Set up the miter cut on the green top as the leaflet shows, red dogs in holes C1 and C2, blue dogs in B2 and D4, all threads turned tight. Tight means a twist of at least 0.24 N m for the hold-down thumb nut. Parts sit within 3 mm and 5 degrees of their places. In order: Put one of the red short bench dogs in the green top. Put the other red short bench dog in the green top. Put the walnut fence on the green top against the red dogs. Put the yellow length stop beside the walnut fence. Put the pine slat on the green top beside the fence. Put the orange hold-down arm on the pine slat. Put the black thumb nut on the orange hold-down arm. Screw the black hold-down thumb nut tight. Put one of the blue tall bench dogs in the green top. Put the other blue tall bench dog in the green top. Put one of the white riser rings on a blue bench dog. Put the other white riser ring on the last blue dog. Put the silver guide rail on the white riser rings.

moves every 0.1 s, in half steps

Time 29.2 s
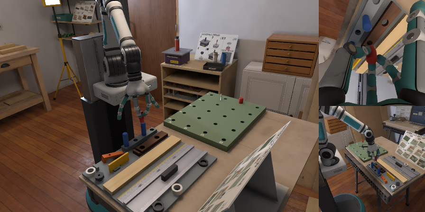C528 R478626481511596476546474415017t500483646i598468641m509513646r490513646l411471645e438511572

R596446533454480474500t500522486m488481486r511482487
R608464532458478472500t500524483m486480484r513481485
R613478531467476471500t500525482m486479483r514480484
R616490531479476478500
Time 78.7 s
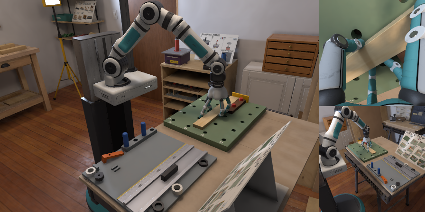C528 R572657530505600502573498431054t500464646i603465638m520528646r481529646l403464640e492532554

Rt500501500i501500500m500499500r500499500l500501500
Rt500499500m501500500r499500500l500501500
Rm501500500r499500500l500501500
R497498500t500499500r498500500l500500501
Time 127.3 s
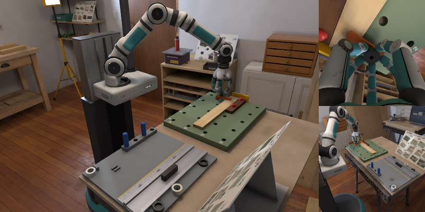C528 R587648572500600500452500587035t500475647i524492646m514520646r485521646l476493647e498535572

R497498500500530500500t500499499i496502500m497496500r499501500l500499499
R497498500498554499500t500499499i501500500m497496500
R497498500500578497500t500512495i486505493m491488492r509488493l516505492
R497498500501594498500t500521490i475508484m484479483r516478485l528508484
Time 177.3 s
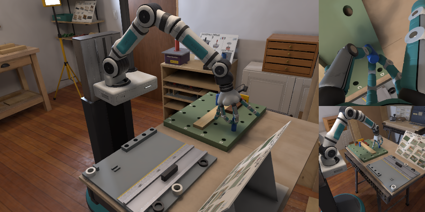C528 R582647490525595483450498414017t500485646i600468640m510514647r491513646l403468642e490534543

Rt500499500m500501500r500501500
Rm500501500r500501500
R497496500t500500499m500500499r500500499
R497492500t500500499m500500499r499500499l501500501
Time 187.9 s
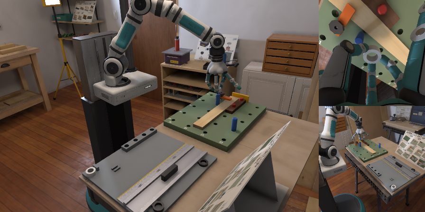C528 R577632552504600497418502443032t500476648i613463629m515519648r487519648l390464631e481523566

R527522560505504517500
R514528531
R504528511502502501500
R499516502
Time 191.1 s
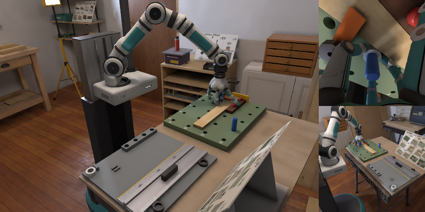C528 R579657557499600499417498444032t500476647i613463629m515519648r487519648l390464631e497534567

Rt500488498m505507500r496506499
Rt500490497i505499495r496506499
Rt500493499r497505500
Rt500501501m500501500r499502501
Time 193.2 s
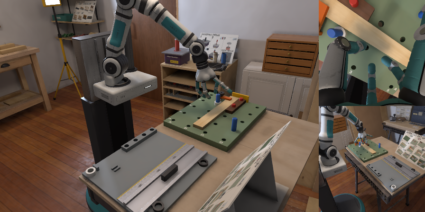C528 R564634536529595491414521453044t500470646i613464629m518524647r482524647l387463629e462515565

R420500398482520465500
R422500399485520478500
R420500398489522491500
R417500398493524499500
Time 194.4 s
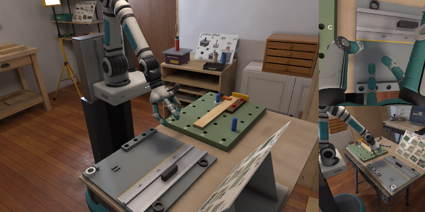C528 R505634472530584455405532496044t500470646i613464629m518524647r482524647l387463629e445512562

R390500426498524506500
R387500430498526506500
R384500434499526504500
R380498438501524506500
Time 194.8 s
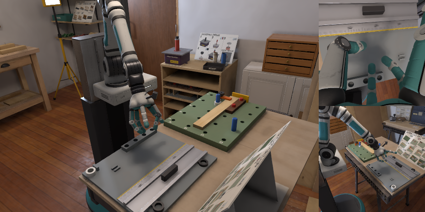C528 R481634457519584450405529513044t500470646i613464629m518524647r482524647l387463629e443512559

R381498441508522509500
R381498441523522510500
R382498439534522512500
R382500439545518510500
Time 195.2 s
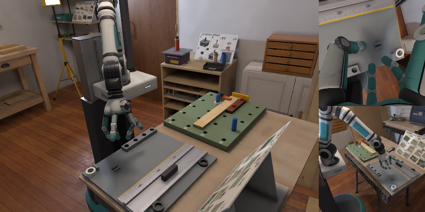C528 R455634444506592461407520532044t500470646i613464629m518524647r482524647l387463629e441514549

R384506441549518509500
R391520444546516506500
R406536451539514503500
R435552466526510500500
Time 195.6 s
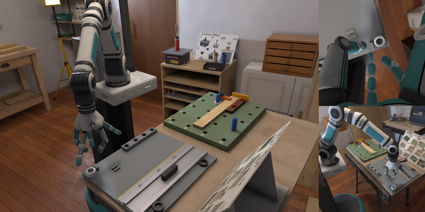C528 R432638433500600493411503546044t500470646i613464629m518524647r482524647l387463629e436525526

R462558483514508501500
R484550495
R494536501502502501500
R500518503
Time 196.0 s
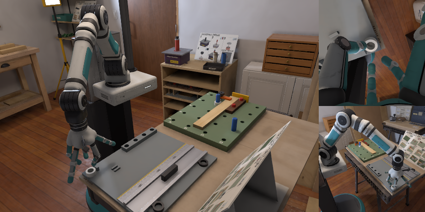C528 R426649431500600500413500549044t500470646i613464629m518524647r482524647l387463629e433532516

hold
hold
hold
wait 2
R500498503
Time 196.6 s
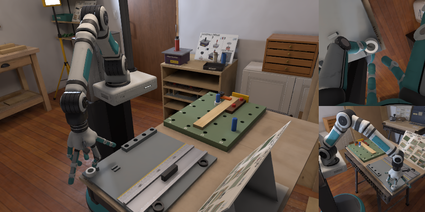C528 R427650431500600500413499549044t500470646i613464629m518524647r482524647l387463629e433532516

R502498504
hold
hold
hold
R500508503t500497500m502502500r499502500
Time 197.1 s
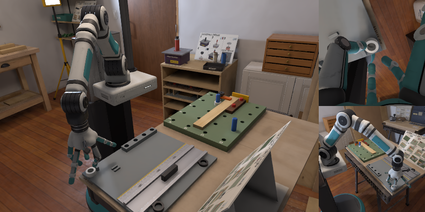C528 R427650431500600500413499549044t500470646i613464629m518524647r482524647l387463629e433532516

R499518504498500499500
R500522503
R500520503
R500522503
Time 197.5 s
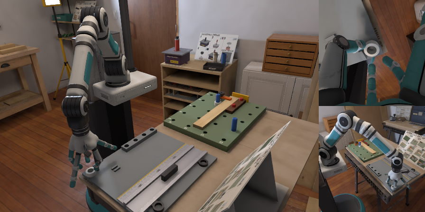C528 R427655431500600500413500549049t500467646i613464629m519526647r481526647l387463629e433533514

R500524503
R500522503
R499516502
R499512502
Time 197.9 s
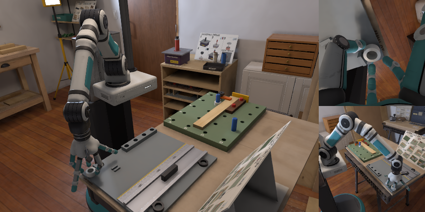C528 R427659431500600500413500549050t500467646i613464629m519526647r481526647l387463629e433535512

R500508503
hold
hold
R498498503
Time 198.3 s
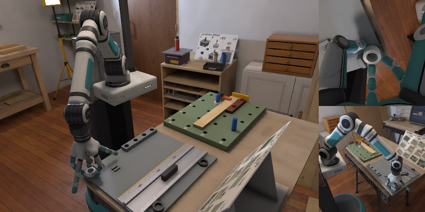C528 R427661431500600500413500549050t500467646i613464629m519526647r481526647l387463629e433536512

hold
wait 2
Rt500511500i502499498m495494500r505493500l495499495
hold
Ri502499498m495493500r505493499
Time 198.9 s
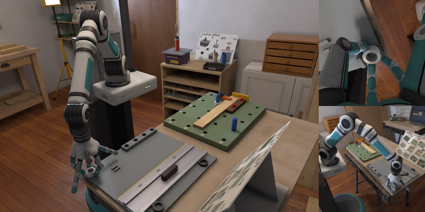C528 R427661431500600500413500549038t500474647i615463627m517523647r484522647l384463626e433536512

Ri502499498m497495500r503496499
Rt500503499i502499498m496494499r504494498
Rt500505499m494492498r506492498
Rt500507499m493491497r507491498
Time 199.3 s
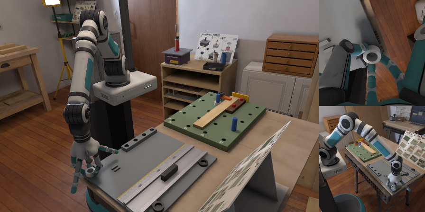C528 R427661431500600500413500549033t500475648i616462625m515519648r485519648l383462625e433536512

Rt500509497i501500499m492490495r508491496
Rt500511496m491490494r509491495
Rt500513493r509492494
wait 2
Rt500503499m498499498r501499498
Rt500504498m498499497r502498497
R500496503t500506497m497499497
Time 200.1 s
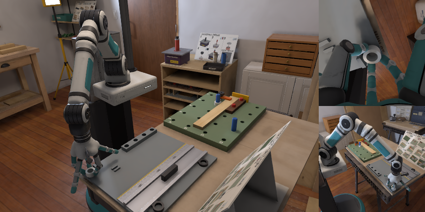C528 R427661431500600500413500549034t500475648i617462625m515520648r485520647l383462625e433536512

R500492503t500508496m495496496r505496496
R499486502t500510495m494494496r506494496
R499482502t500510495m493491496r508492496
R500480503
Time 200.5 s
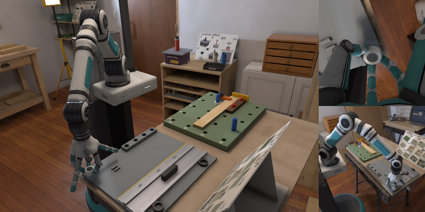C528 R427659431500600500413500549033t500477646i617462625m514521646r485520646l383462625e433535513

R500480503
R499484502
R499490502
hold
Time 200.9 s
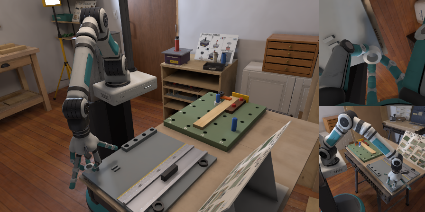C528 R427656431500600500413500549033t500477646i617462625m515521647r486520647l383462625e433534514

hold
hold
R502480504500498500500
R506458505497496500500
R520440511489492501500
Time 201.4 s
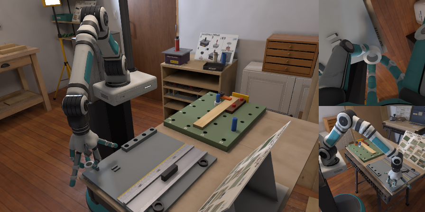C528 R428652432500600499412500548033t500477646i617462625m515521647r486520647l383462625e434532516

R539432518482490501500
R569434529469486501500
R595446538457484499500
R612462546453480495500
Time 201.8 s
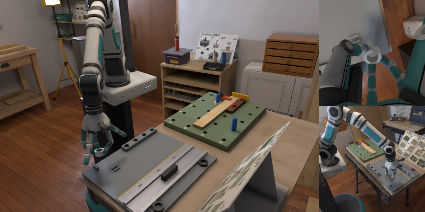C528 R439640435500598481409508540033t500477646i617462625m515520647r486520647l383462625e439520535

R617478549452478493500
R619488549458476492500
R621494547468474492500
R622496546482472493500
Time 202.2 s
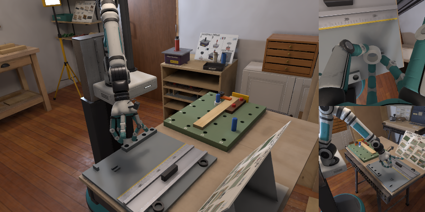C528 R465635445510586451404522519033t500477646i617462625m515520647r486520647l383462625e443514551

R623496544495472496500
R624494543500472497500
R624494543501470498500
R625494546500470500500
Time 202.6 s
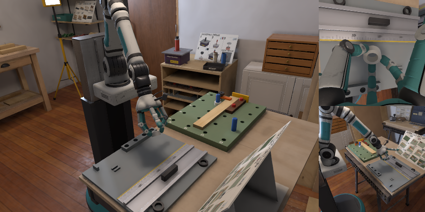C528 R492634454522583450403525497033t500477646i617462625m515520647r486520647l383462625e447514554

R624494547500470500500
R624494547500470497500
R624494547500472497500
R624494547502472501500
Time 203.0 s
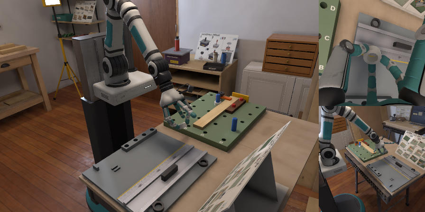C528 R522633466534583456407524474033t500477646i617462625m515520647r486520647l383462625e453514554

R624492547505472504500
R624492547516472512500
R624492547524474524500
R614492542528478532500
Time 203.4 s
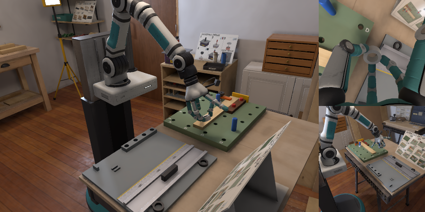C528 R549632476532590471411518458033t500477646i617462625m515520647r486520647l383462625e464518550

R605494538529480534500
R597494536526482531500
R588494534520486529500
R582496532517488526500
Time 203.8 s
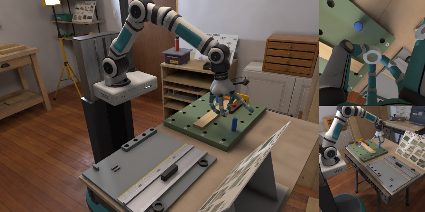C528 R570631485511599492414505449033t500477646i617462625m515520647r486520647l383462625e484531542

R573510527515490520500
R558524523510490513500
R533530513
R511530506
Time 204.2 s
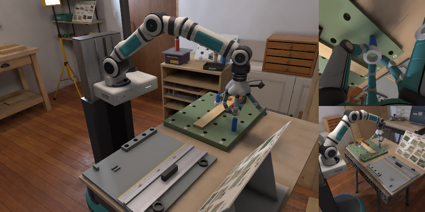C528 R583636490499600499418499443033t500477646i617462625m515520647r486520647l383462625e498544539

R497518500501498498500
hold
R498498499498500499500
hold
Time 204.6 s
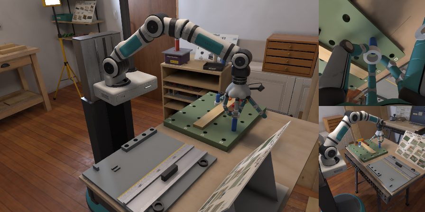C528 R583638490500600500418500443033t500477646i617462625m515520647r486520647l383462625e498545539

hold
hold
hold
R494496498
hold
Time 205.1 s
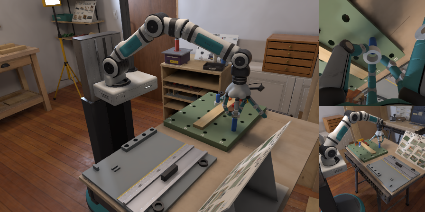C528 R583638490500600499418500443033t500477646i617462625m515520647r486520647l383462625e498545539

hold
R496498499
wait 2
R497502500
R496508499
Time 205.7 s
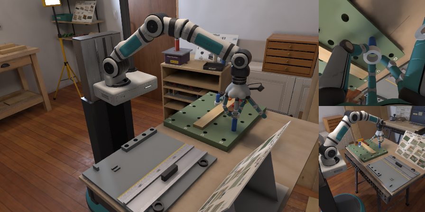C528 R583639490500600499418500443033t500477646i617462625m515520647r486520647l383462625e498545538

R496510499
R496512499
R497520500
R497528500
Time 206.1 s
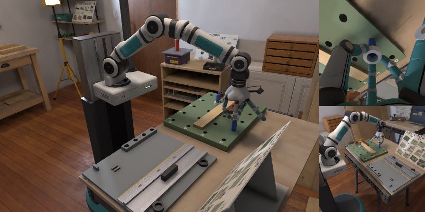C528 R583642490500600499418500443033t500477646i617462625m515520647r486520647l383462625e499546538

R497532500
R497530500
R497530500500500500500
R497530500
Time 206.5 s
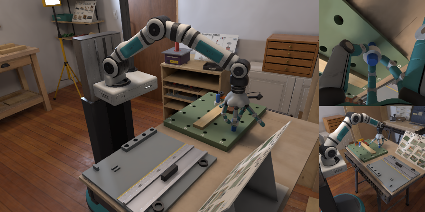C528 R583649490500600499418499443033t500477646i617462625m515520647r486520647l383462625e500548537

R497532500
R497528500
R496522499
R497514500
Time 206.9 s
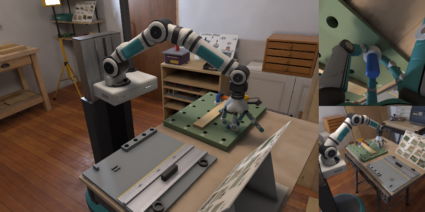C528 R583656490500600499418499443033t500477646i617462625m515520647r486520647l383462625e502551536

hold
R497498500
Rt500501500m497496499r502496499
Rt500502501m496494499r503494499
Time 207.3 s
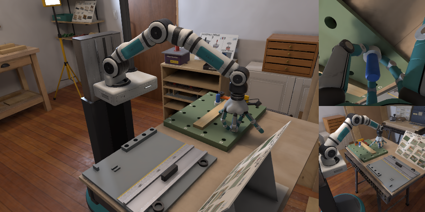C528 R583657490500600499418499443033t500477647i617462625m515521647r486520647l383462625e502551536

Rt500494501m500500499r499500500
Rt500490499m503503499r498504499
Rt500491496m504506499r497507499
Rt500493497m504507499r498507499
